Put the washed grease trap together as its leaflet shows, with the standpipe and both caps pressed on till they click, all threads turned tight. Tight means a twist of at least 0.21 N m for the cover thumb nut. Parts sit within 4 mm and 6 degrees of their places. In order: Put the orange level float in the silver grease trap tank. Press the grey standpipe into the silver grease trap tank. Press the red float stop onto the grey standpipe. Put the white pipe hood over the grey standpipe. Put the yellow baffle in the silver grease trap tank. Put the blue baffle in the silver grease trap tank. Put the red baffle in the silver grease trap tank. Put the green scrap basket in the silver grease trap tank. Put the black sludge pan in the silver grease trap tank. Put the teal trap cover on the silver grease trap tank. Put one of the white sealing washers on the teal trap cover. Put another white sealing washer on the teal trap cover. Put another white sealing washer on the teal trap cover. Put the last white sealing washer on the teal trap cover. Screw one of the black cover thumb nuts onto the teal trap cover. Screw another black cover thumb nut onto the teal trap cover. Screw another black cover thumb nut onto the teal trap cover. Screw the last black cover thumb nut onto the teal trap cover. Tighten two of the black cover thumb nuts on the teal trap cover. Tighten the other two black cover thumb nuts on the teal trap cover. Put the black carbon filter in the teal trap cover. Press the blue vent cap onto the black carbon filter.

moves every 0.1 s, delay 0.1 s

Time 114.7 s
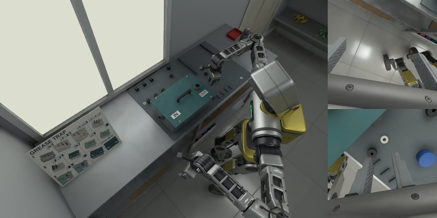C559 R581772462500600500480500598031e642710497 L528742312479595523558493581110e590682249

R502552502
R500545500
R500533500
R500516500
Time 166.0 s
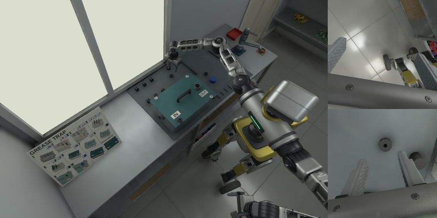C559 R515784502500600500418500558049e581707484 L573742264470595509507493600110e659683242

R500512500
hold
R500500499
hold
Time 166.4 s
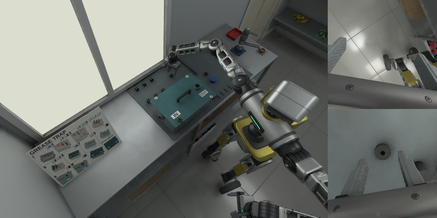C559 R515792503500600500417500555049e578709483 L573742263470595509507493600110e659683242

hold
hold
R500510500
R499521500
R499523500
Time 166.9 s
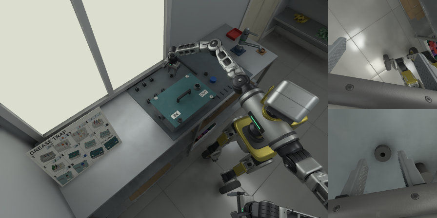C559 R515795503500600500417501555049e578709483 L573742263470595509507493600110e659683242

R500519500
R501511500
R500504500
hold
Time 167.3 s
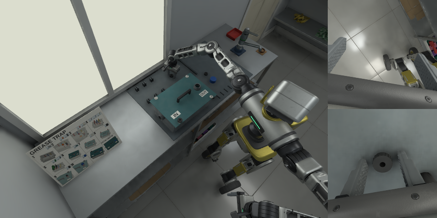C559 R515801503500600500417500555049e574712482 L573742264470595509507493600110e659683242

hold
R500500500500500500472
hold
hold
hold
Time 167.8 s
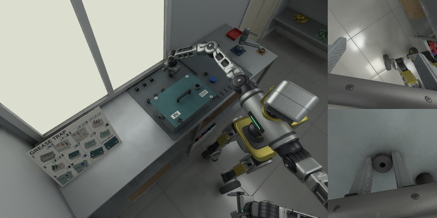C559 R515802503500600500417500555028e574712482 L573742264470595509507493600110e659683242

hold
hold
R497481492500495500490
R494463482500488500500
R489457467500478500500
